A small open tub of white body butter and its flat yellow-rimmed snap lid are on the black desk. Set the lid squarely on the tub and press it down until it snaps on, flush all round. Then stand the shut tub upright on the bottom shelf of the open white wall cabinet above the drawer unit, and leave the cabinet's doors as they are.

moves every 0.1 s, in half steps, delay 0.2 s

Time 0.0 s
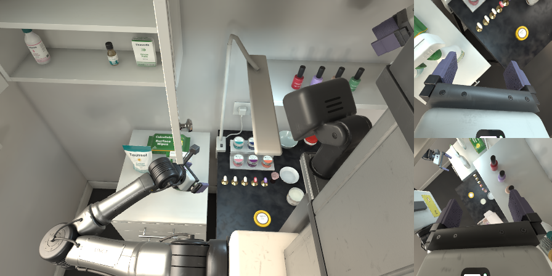C552 R614596407439576520544512589094e666608336 L494706367551578536559499419094e407688302

hold
L511508501500502500500
L530520499500504503500
L553534498498508504500
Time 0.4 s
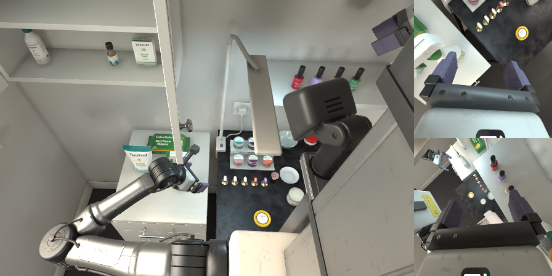C552 R614596407439576520544512589094e666608336 L494706367551578536559499419094e407688302

L573546497497512505500
L583552494498514507500
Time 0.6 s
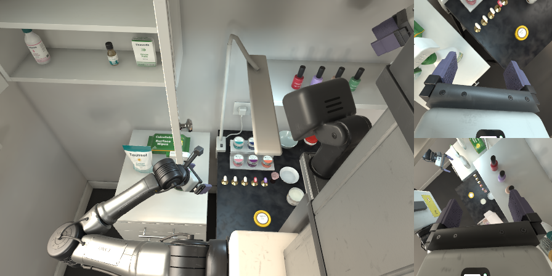C552 R614596407439576520544512589094e666608336 L499709366551579535557499418094e409692304

L588556490498514507500
L589556486498514507500
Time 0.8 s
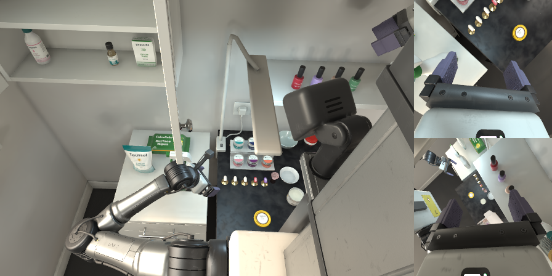C552 R614596407439576520544512589094e666608336 L507715366551580531552500415094e415702310

L590556480498514507500
L589556476498514507500
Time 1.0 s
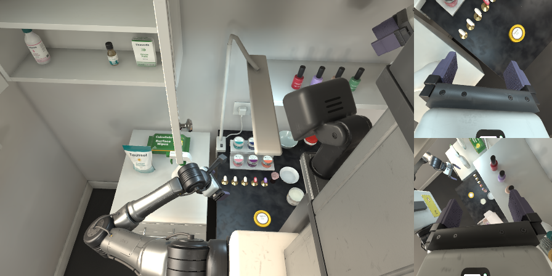C552 R614596407439576520544512589094e666608336 L517721365551582528548500412094e424711316

L588554472495514507500
L588552469495514507500
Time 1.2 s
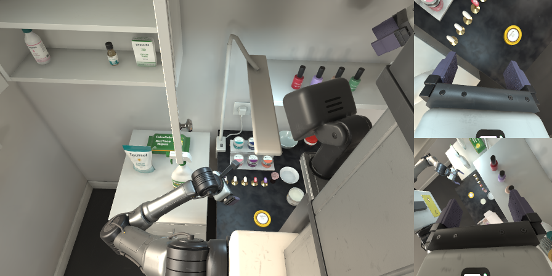C552 R614596407439576520544512589094e666608336 L527728363550583524543501410094e433718320

L587552467498514507500
L582548464498514507500
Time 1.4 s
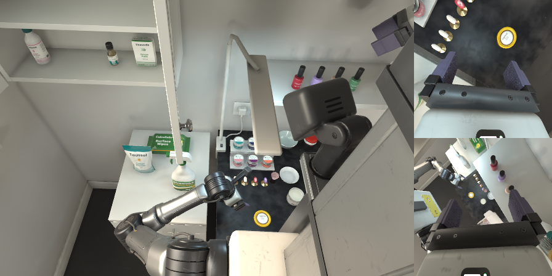C552 R614596407439576520544512589094e666608336 L537734360549585520538500407094e442724323

L575542462497512505500
L561534468498510504500
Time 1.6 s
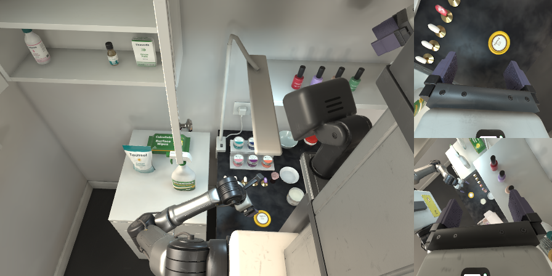C552 R614596407439576520544512589094e666608336 L547739356547586517533500406094e451729325

L547526475500508503500
L529516484500506503500
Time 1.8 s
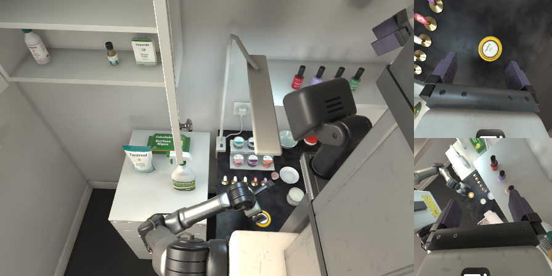C552 R614596407439576520544512589094e666608336 L555744352546588514529500404094e459733325

L514508491
hold
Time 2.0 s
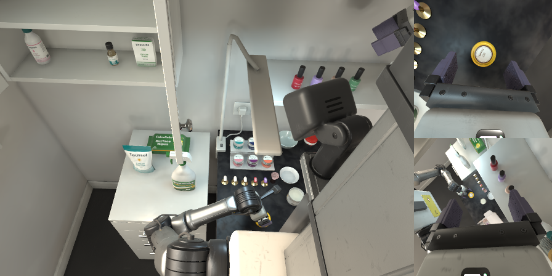C552 R614596407439576520544512589094e666608336 L559746350546588513526500403094e464735325

L500502500
hold
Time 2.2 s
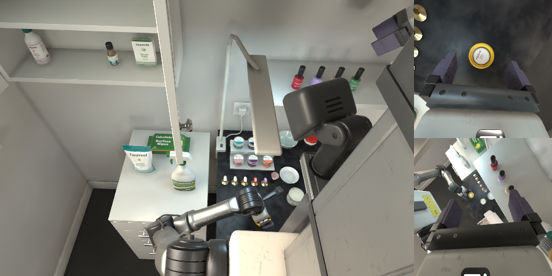C552 R614596407439576520544512589094e666608336 L561747349545588512525500403094e465735325

hold
L500502500500500500497
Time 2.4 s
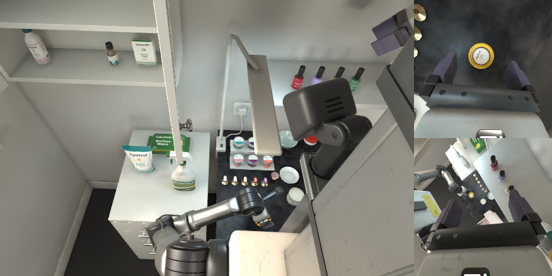C552 R614596407439576520544512589094e666608336 L560747349545588512525500403094e465735325

L504514502
L511530504500500500494
L514540504
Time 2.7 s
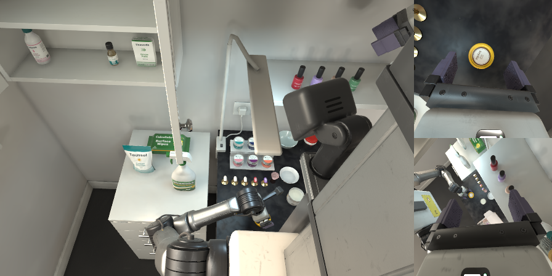C552 R614596407439576520544512589094e666608336 L561747349545588512525500403094e465735325

L515544503500500500494
L513540503
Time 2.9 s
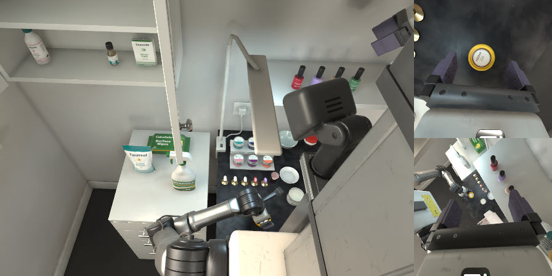C552 R614596407439576520544512589094e666608336 L562750350545588512525500403092e466736325

L510532502
L505526503
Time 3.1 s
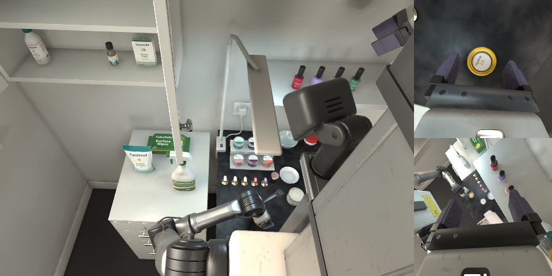C552 R614596407439576520544512589094e666608336 L563755350545588512525500403086e467737323

L504522502
L502514499
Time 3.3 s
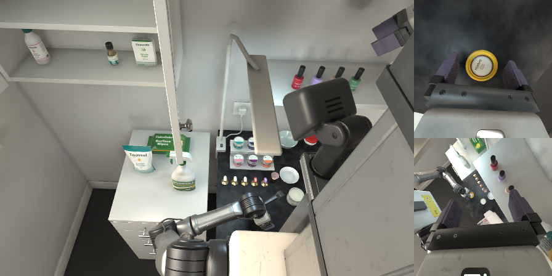C552 R614596407439576520544512589094e666608336 L564759351545588512525500403086e467738322

hold
hold
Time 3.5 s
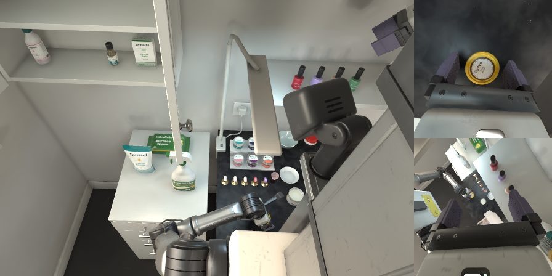C552 R614596407439576520544512589094e666608336 L565762351545588512525500403086e468738322

L498500501500500500460
L498500501500500500460
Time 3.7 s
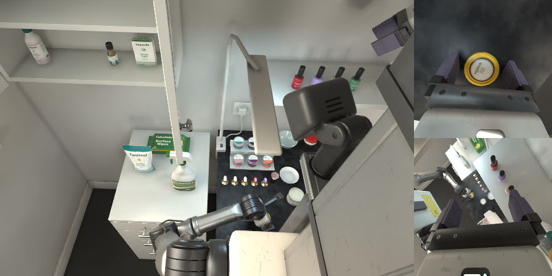C552 R614596407439576520544512589094e666608336 L565762351545588512525500403086e467738321

L500500500500500500460
L500500500500500500460
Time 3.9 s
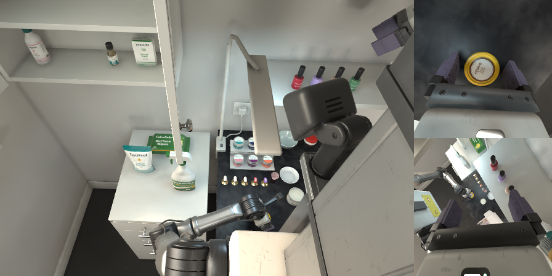C552 R614596407439576520544512589094e666608336 L565762351545588512525500403085e467738321

L501500502500500500460
L500500500500500500490
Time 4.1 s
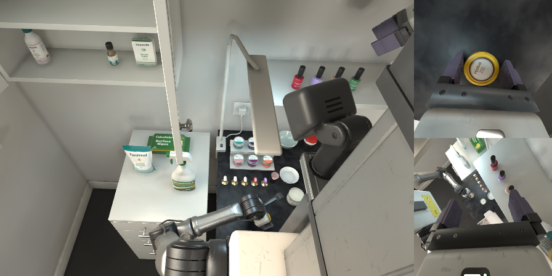C552 R614596407439576520544512589094e666608336 L565762351545588512525500403071e467738321

L500500500500500500490
L500500500500500500490
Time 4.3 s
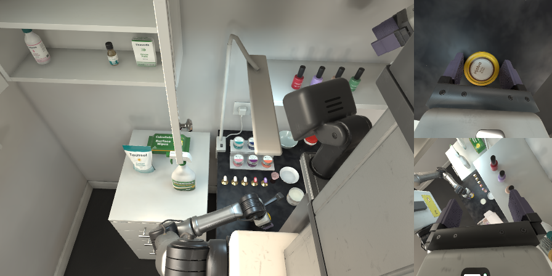C552 R614596407439576520544512589094e666608336 L565762351545588512525500403070e467738321

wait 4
L509484505
L519466510
L530450517
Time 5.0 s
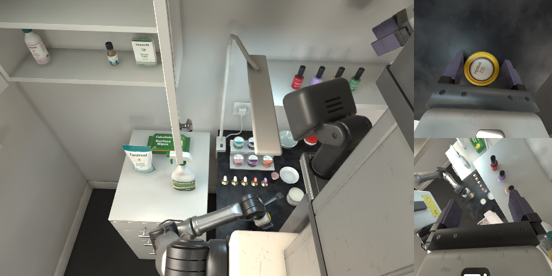C552 R614596407439576520544512589094e666608336 L565762351545588512525500403070e467738322

L539442525
L551442533500496500500
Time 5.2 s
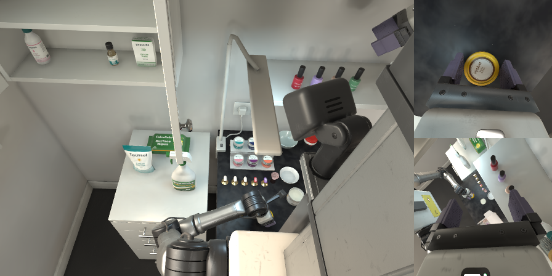C552 R614596407439576520544512589094e666608336 L567757352545588512525500403070e470738324

L563450539500494500500
L572464544500492500500
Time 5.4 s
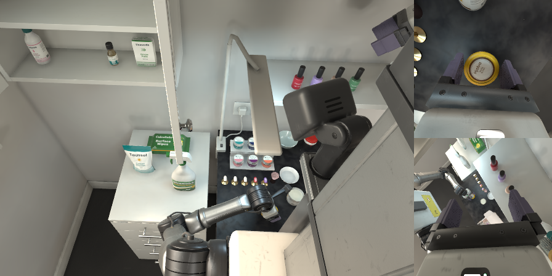C552 R614596407439576520544512589094e666608336 L572751356545588512526500403070e475736328

L574478546500492500500
L567488541502492499500e572488518
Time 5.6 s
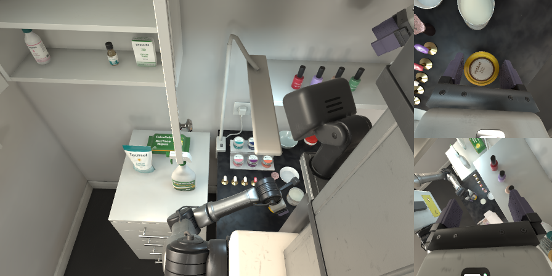C552 R614596407439576520544512589094e666608336 L577747359545588513528500404070e483735333

L558494536502492499500
L543498527500494500500
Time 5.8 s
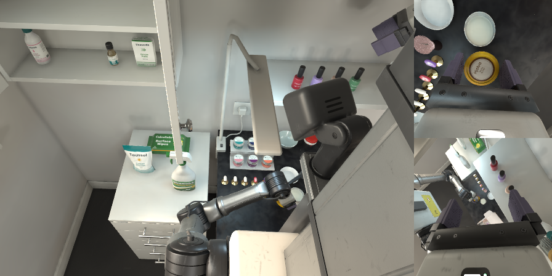C552 R614596407439576520544512589094e666608336 L588744365544588514531500405070e492733337

L529500520500496500500
L513502510
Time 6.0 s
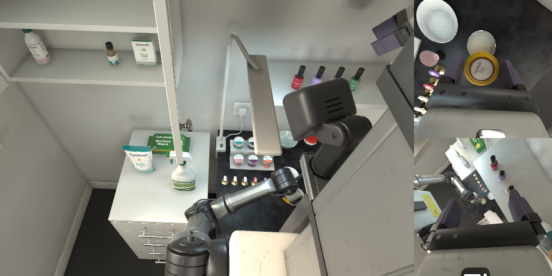C552 R614596407439576520544512589094e666608336 L593743369544588516534500406070e499732339

L504504502
L500506500
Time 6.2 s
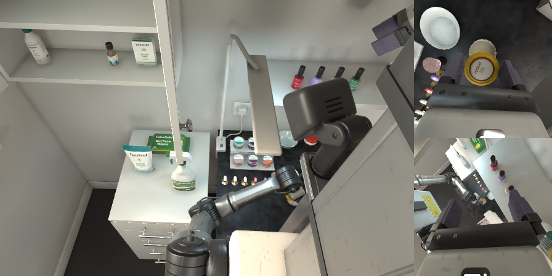C552 R614595407439576520544512589094e666608336 L596743371544588516535500406070e502730340

hold
hold
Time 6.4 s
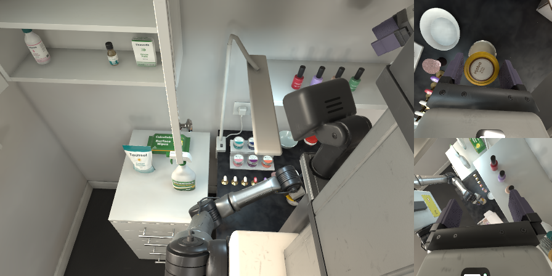C552 R614596407439576520544512589094e666608336 L596744371544588516535500406070e503730340

hold
L504504502504500489500
L511508504508500478500
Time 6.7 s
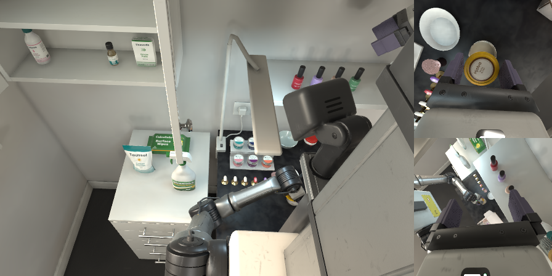C552 R614596407439576520544512589094e666608336 L596744371544588516535500406070e503731340

L515512503510500474500
L518514506508500475500
